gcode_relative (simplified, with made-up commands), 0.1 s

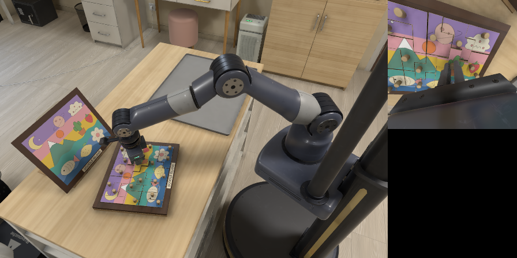R 468 468 849, 8 -10 -99, 92 -37 11, 11. Base. Camera -101 755 1645, 48 -49 -72, -72 -70 0

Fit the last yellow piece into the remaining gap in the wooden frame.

G91 G1 X1.0 Y-1.2 Z-0.2 A1.6 B1.3 C0.0 S0.4
